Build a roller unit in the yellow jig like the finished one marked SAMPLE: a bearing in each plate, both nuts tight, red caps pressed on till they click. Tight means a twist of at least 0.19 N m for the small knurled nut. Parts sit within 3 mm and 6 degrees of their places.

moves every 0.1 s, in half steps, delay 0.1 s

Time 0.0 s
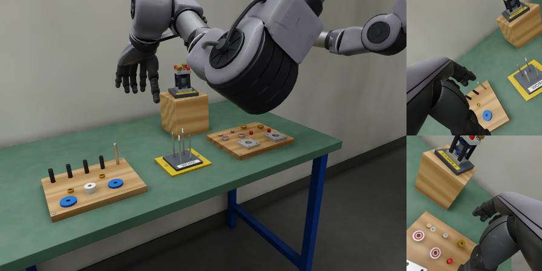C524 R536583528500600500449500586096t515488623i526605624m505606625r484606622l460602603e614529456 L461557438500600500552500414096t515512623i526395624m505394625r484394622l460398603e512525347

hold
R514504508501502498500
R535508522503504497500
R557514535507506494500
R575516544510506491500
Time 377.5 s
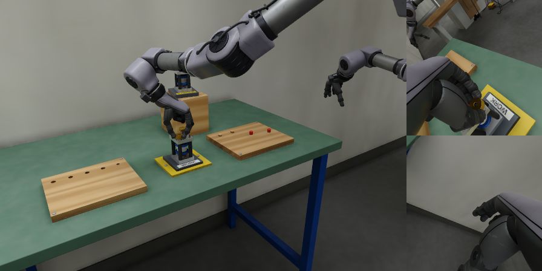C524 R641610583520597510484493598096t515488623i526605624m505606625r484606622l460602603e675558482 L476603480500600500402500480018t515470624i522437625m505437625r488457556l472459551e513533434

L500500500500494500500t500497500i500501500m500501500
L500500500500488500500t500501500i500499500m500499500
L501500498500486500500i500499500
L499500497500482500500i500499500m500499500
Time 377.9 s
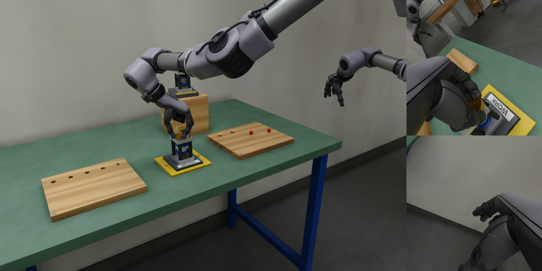C524 R641610583520598510484493598096t515488623i526605624m505606625r484606622l460602603e675558482 L476603480500600500403500475021t514472625i522436626m505436626r488457556l472459551e513534432

L500500500500474500500t501500500i500499500
L500500500500458500500t501503500i500496500m500497500
L498500499500434500500t500504500m500496500
L499500497500414500500m500497500
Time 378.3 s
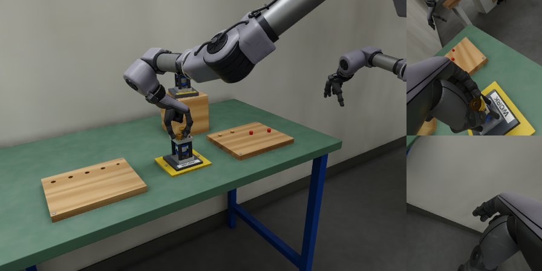C524 R641610583520598510484493598096t515488623i526605624m505606625r484606622l460602603e675558482 L476603480500600499413500451025t515473625i522433626m505433626r488457556l472459551e511534423

L501500498502400501500t500501500r500502504l500502504
L504500501502396501500r500501505l500501504
L504500501502404501500r500501505l500501504
L503500503504420501500l500501502
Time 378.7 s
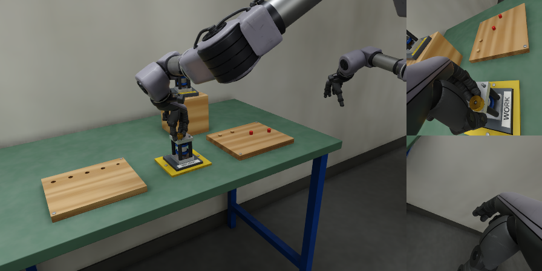C524 R641610582520598510484493598096t515488623i526605624m505606625r484606622l460602603e675558482 L476603479500600498468498405029t515475625i522431626m505431626r488459560l472461554e509528398

L501500503504422501500r500501502l500501502
L503500503504424501500r500501502l500501503
L503498503504424501500r500501503
L500500504502416501500l500501502
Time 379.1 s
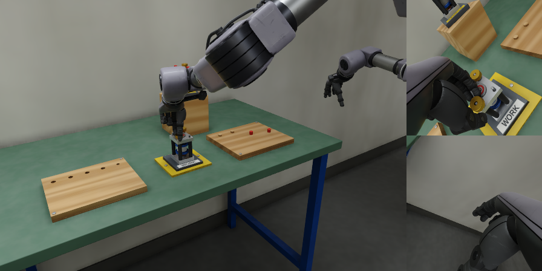C524 R641610583520598510484493598096t515488623i526605624m505606625r484606622l460602603e675558482 L476603480501600499524499403029t515475625i522431626m505431626r489460563l473462557e512528387

L499502502501406503500r500500502
L499500504499396502500l500500501
L499500504499390502500
L497500503499388504500
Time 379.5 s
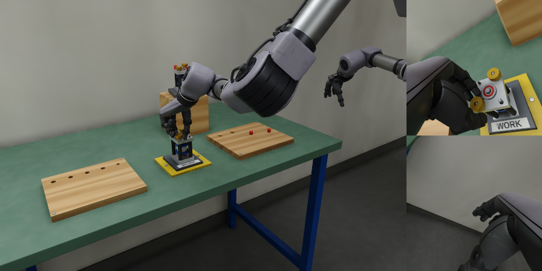C524 R641610582520597510484493598096t515488623i526605624m505606625r484606622l460602603e675558482 L476603480502600500582498443029t515475625i522431626m505431626r489460566l473463559e524542388

L497500501499388504500
L499500502497388501500
L499500502497388501500
L499500502496388500500
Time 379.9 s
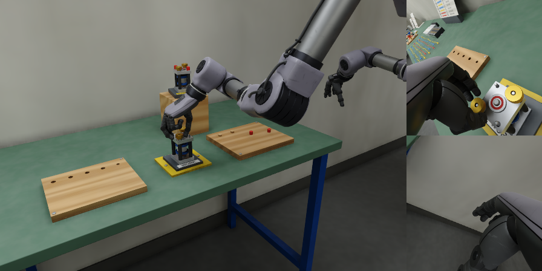C524 R641610583520597510484493598096t515488623i526605624m505606625r484606622l460602603e675558482 L476603480501600501597498523029t515475625i522431626m505431626r489460566l473462559e538556409

L500498500496388500500
L500496500496404500500
L502498501496448500500
hold
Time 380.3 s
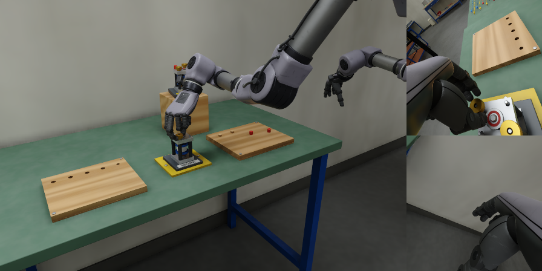C524 R641610583520597511484493598096t515488623i526605624m505606625r484606622l460602603e675558482 L475603480500600501558499581029t515475625i522431626m505431626r489460566l473462559e539554433

L503500499498498499500
hold
Lt500496500i500504500m500504500
L500500500500502500500t500494500i499507500m500506500
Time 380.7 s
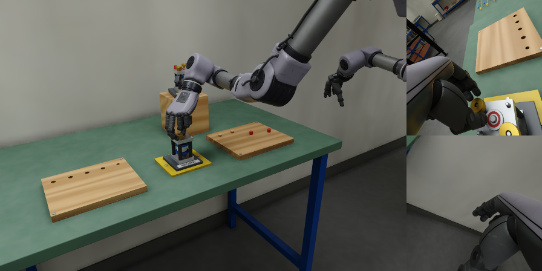C524 R641610583520597510484493598096t515488623i526605624m505606625r484606622l460602603e675558482 L476603480500600500556500583029t515475625i522432626m505431626r489460566l473462559e538554435

L500502500500504500500i499507500m500506500
L499500502500508500500t500500499i499507500m500506500
L499500502500510500500t500497499i500503499m500502499
L502500501500514500500t501490498i500506498m500504498r500500499l500500499
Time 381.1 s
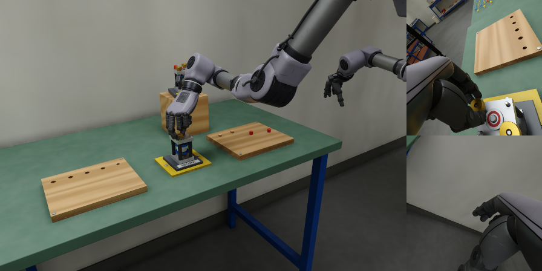C524 R641610583520598510484493598096t515488623i526605624m505606625r484606622l460602603e675558482 L475603480500600500559500581020t515473625i522438627m505437626r489460566l473462559e539554435

L501500503500522500500t501483496i499508497m500506497r500500497l500500497
L501500503502536501500t501481494i499510496m500508496
L500500500502556501500i499511496r500500497l500500498
L500500500500580500500t502483495r500500497l500500498
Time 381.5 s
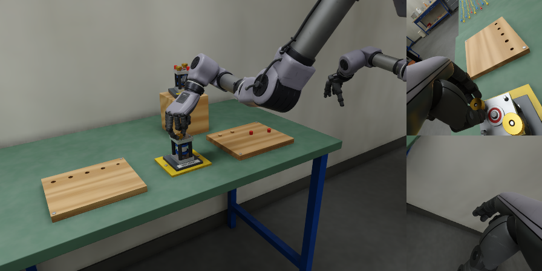C524 R641610583520598510484493598096t515488623i526605624m505606625r484606622l460602603e675558482 L476603481500600500575500566018t515470624i522437626m505437625r489460563l473462556e540556430

L500500500500598500500l500500498
L500500500500606500500i499510497r500500497l500500498
L500500500503608499500
L501500498503608499500r500499497l500499498
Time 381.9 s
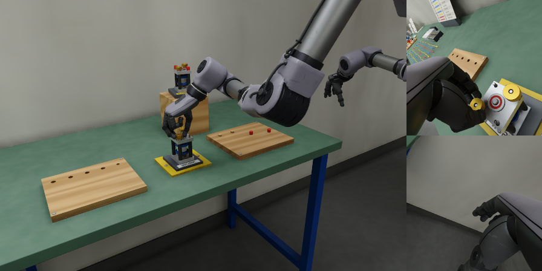C524 R641610583520598510484493598096t515488623i526605624m505606625r484606622l460602603e675558482 L476603481500600499600500499018t515470624i522438626m505438625r489460559l473462554e538556410

L501500498503608499500
L501500498501606498500
L501500498501604498500t501483495r500499499l500499499
L501500498503592499500
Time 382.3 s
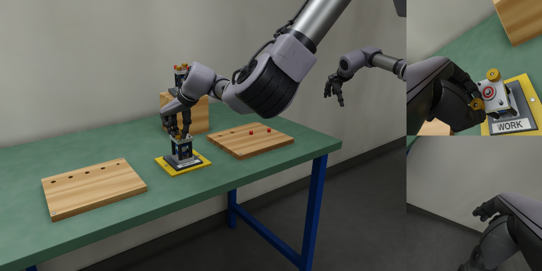C524 R641610583520598510484493598096t515488623i526605624m505606625r484606622l460602603e675558482 L476603480500600499568499427018t516470624i522438626m505438625r488459557l473461552e525543389

L499500497503582499500
L499500497501578498500r500499499l500499499
L499500497499576497500
L497500497499578497500
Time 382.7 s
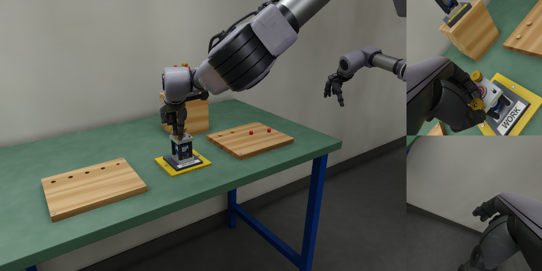C524 R641610583520597510484493598096t515488623i526605624m505606625r484606622l460602603e675558482 L476603480499600499513499401018t515470624i522438626m505438625r488458556l472460551e513529387

L496500499501582498500
L496500499501588498500
L496500499499596497500
L496500499499604497500
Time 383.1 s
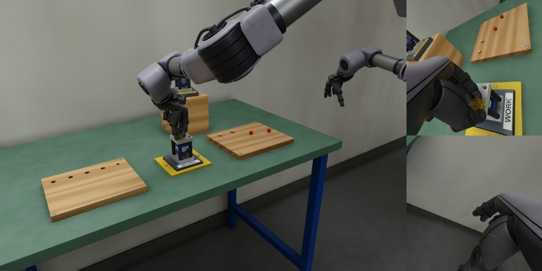C524 R641610583520597510484493598096t515488623i526605624m505606625r484606622l460602603e675558482 L476603480499600500452499412017t516470624i522437626m505437625r488457556l472460551e509528397

L496500499499606497500
L496500499498608499500
L500498500498584499500t499485495i499512496
L502498501496542499500
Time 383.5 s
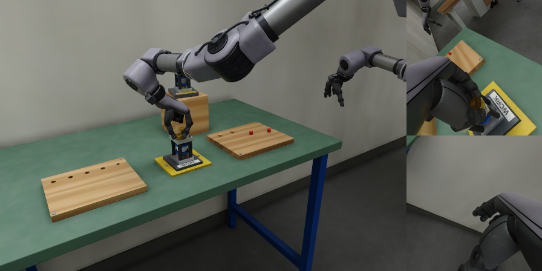C524 R641610583520597511484493598096t515488623i526605624m505606625r484606622l460602603e675558482 L476603480500600501405500470017t516469624i522436626m505437625r488457556l472460551e512534425

hold
hold
hold
L499498502500494500500t500492498i500506499m500504499
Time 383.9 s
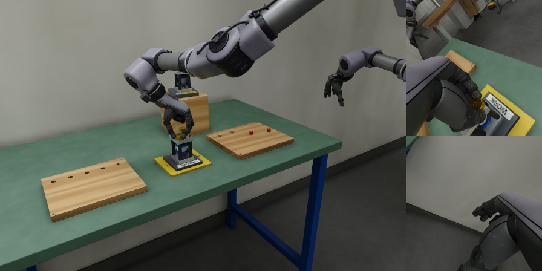C524 R641610583520597510484493598096t515488623i526605624m505606625r484606622l460602603e675558482 L476603480500600500402500480018t515470624i522437626m505437625r488457556l472460551e513533434

L499498502500490500500t500499500i500499500m500500501
L500500500500486500500t500501500m500499500
L500500500500484500500
L500500500500476500500i500499500m500499499
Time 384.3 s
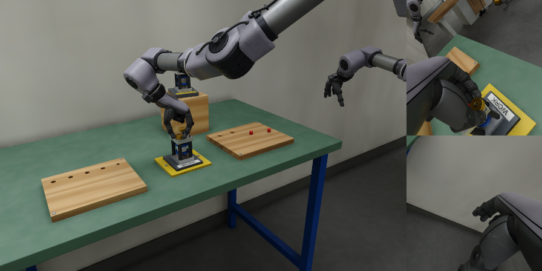C524 R641610583520598510484493598096t515488623i526605624m505606625r484606622l460602603e675558482 L476603480500600500404500473021t515472624i522436626m505436626r488457556l472460551e513534431

L500500500500462500500t500501500m500499500
L498500499500440500500t500503500i500496500m500496500
L499500497500416500500t500503500m500497500
L501498498502400501500t500502500
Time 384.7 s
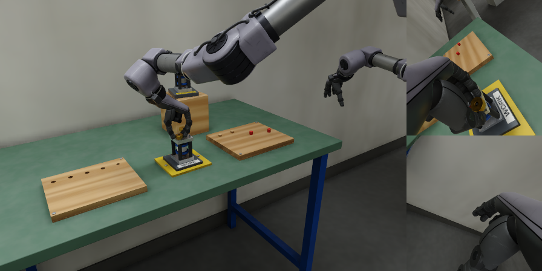C524 R641610583520598510484493598096t515488623i526605624m505606625r484606622l460602603e675558482 L475603480500600499419499441026t515474624i522433626m505433625r488457556l472460551e511534419

L503498499502394501500r500501504l500501503
L504500501503404499500r500501505l501502505
L503500503504416500500r500501505l501502505
L503500503504420501500r500501505l500501504
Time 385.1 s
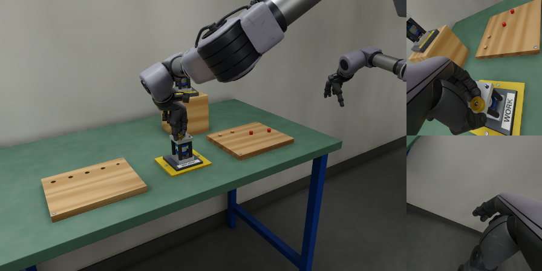C524 R641610583520598510484493598096t515488623i526605624m505606625r484606622l460602603e675558482 L476603480500600498480498402028t515475624i522432626m505432625r488458560l473462555e509527395

L504500501502424501500r500501505l500500503
L503500503502424501500l500500503
L499500502501420503500
L499502502501406503500r500500501
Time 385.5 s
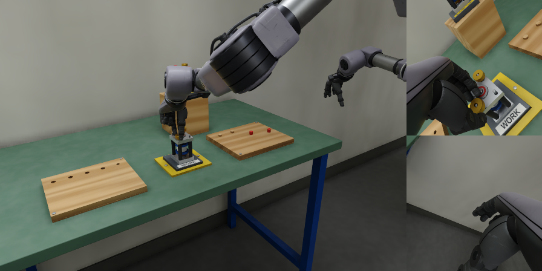C524 R641610583520598510484493598096t515488623i526605624m505606625r484606622l460602603e675558482 L476603480501600499535499406028t515475624i522432626m505432625r489460565l473462559e514530386

L499502502501392503500
L499502504499386502500m500499500
L497500503499386504500
L497500501497386503500
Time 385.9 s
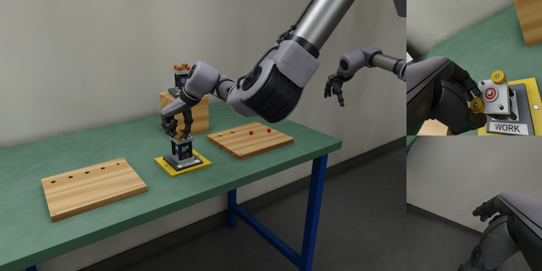C524 R641610582520597510484493598096t515488623i526605624m505606625r484606622l460602603e675558482 L476603480502600501592499460029t515475624i522431626m505432625r489460566l473462560e528546392

L500500500497390501500
L498500499497386501500
L499500502496388500500
L499500502496386500500
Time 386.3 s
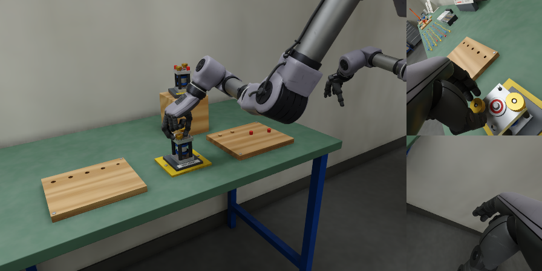C524 R641610583520597511484493598096t515488623i526605624m505606625r484606622l460602603e675558482 L476603480501600502592498540029t515475624i522431626m505431625r489460566l473462560e539557415

L500498500496398500500
L501498498496444500500
L501498498496482500500
hold
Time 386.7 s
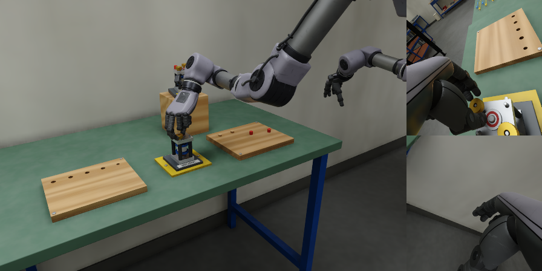C524 R641610583520597511484493598096t515488623i526605624m505606625r484606622l460602603e675558482 L475603481500600500556499583029t515475624i522431626m505431625r489460566l473462560e538554435

hold
L500500500500502500500t500497500i500504499m500502500
L500502500500504500500t500495500i499507499m500505500
L500502500500508500500t500495500
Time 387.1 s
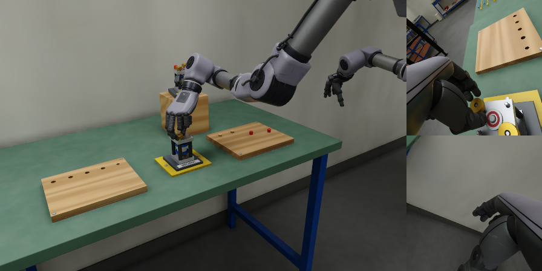C524 R641610583520597510484493598096t515488623i526605624m505606625r484606622l460602603e675558482 L475603480500600500556500583026t515473624i522434625m505432625r489460566l473462560e538554436

L502502501500510500500t500495500i500504500m500505500
L502500501500512500500t500501500i500499500m500505500
L502500501500518500500t501491498i500504499m500503499
L500502500500532500500t503475491i499512496m500510495r500500497l500500498
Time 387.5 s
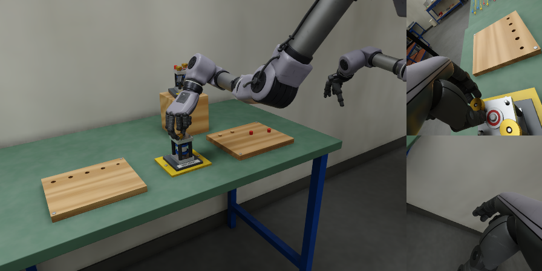C524 R641610583520598510484493598096t515488623i526605624m505606625r484606622l460602603e675558482 L476603481500600500563500578021t515472625i522436625m505436626r489460566l473462560e539554434

L500502500500548500500t503469487i499516494m500513493
L500500500500574500500t503469487i499516494m500514493r500500497l500500497
L500500500502596501500t504466484i499518493m500516492r500500497
L501500498503606499500t505463481i498520492m500518491l500500498
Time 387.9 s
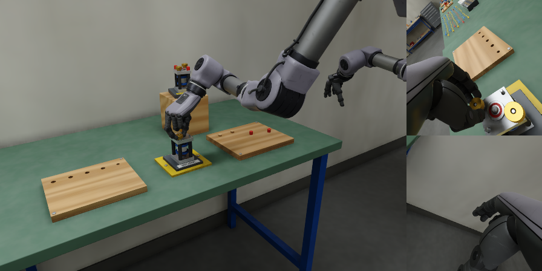C524 R641610583520598510484493598096t515488623i526605624m505606625r484606622l460602603e675558482 L476603481500600499590500543017t515469624i522437625m505437625r489460563l473462557e540557424

L500500500501606498500t505461480i498521492m500519491r500500497l500500498
L498500499500610500500t505462480r500499497l500500498
L498500499503610499500l500499498
L499500497503610499500t506461480r500499497l500499498
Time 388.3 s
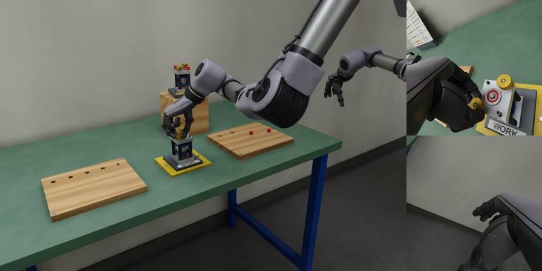C524 R641610583520598510484493598096t515488623i526605624m505606625r484606622l460602603e675558482 L476604481500600499594500465016t514469624i522438625m505437625r488459559l473462554e534552400

L501500498503604499500
L498500499501594498500r500499498l500499498
L498500499501584498500
L498500499501580498500
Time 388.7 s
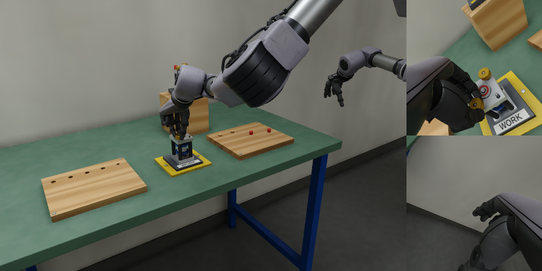C524 R641610582520598510484493598096t515488623i526605624m505606625r484606622l460602603e675558482 L476604480500600499545499411016t514469624i522438625m505437625r488458556l472461552e520536386

L498500499501576498500
L496500499501576498500
L496500499499578497500
L496500499499586497500
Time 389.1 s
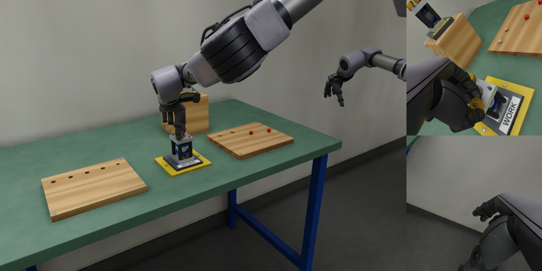C524 R641610583520597510484493598096t515488623i526605624m505606625r484606622l460602603e675558482 L476604480499600499488499401016t514468624i522438625m505437625r488457556l472460551e510526389

L497500501501594498500
L497500501501602498500
L497500501499600497500
L499500502498580499500
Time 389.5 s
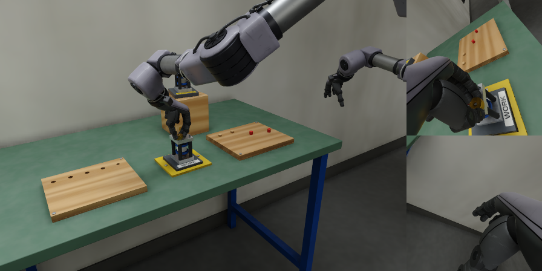C524 R641610582520597510484493598096t515488623i526605624m505606625r484606622l460602603e675558482 L476604480499600501427500432016t515468624i522437625m505437625r488457556l472460551e510532407

L499500502498562499500
L499500502498556499500
L501500503498548499500
L501500503498528499500
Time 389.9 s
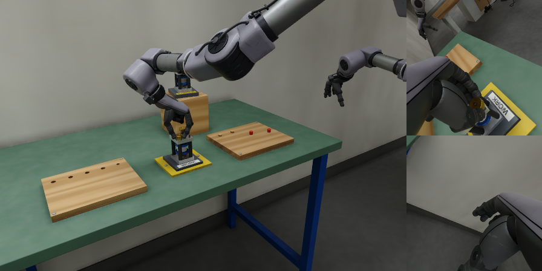C524 R641610583520597510484493598096t515488623i526605624m505606625r484606622l460602603e675558482 L476604480500600501404500474016t515468624i522438625m505437625r488457556l472460551e512534428

hold
hold
hold
L502500501498496499500t503474490i499514495m500512495
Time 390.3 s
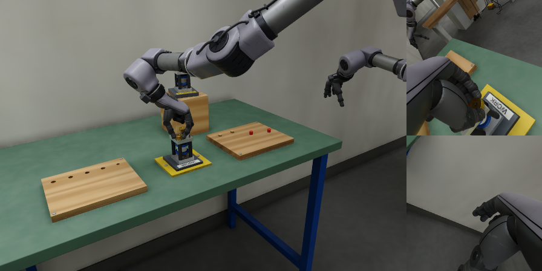C524 R641610582520597510484493598096t515488623i526605624m505606625r484606622l460602603e675558482 L476604480500600500402500481016t515468624i522438625m505437625r488457556l472460551e513533434

L502500501498494499500t501494498i500503499m500503499
L502500501500494500500t500501500i500499500m500499500
L502500501500492500500
L500500500500490500500t500499500i500499500m500499500
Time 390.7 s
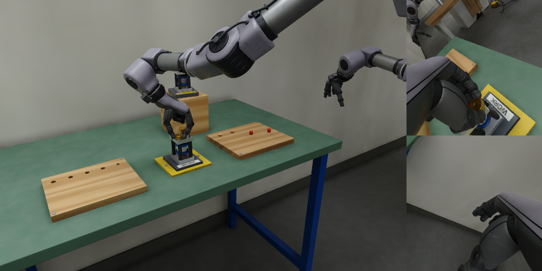C524 R641610583520598510484493598096t515488623i526605624m505606625r484606622l460602603e675558482 L476604480500600500403500477020t515471624i522436625m505436625r488457556l472460551e513533433

L500498500500486500500t500499500i500499500m500499500
L500498500500476500500t500502499i500496500m500496500
L500500500500464500500t501504499i501495500m500495500r500501504l500501503
L500500500502440501500t501504500m500497500r500502506l500501504
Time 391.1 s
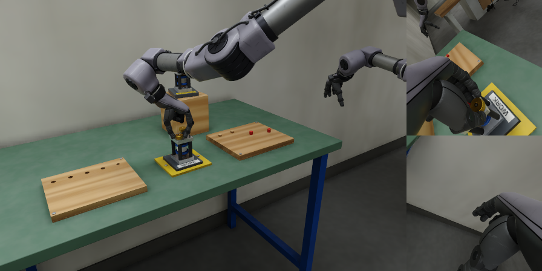C524 R641610583520598510484493598096t515488623i526605624m505606625r484606622l460602603e675558482 L476603480500600499407500463025t514473624i522434625m505433625r488458556l472460552e512534428

L500498500502418501500t500502501i500499500r500502507l500501505
L501498498500400500500t500500501r500501505l500501504
L500500500500394500500r500500504l500501504
L502500501502400501500t500499500
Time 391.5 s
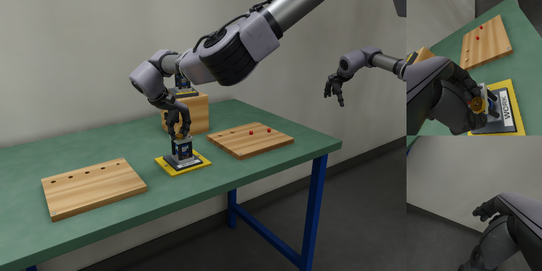C524 R641610583520598510484493598096t515488623i526605624m505606625r484606622l460602603e675558482 L476603480500600498448498415030t515476625i522431625m505431625r489460564l473462557e509531406

L504500501504416501500
L503498503504424501500
L501498503504424501500
L501500503504424501500
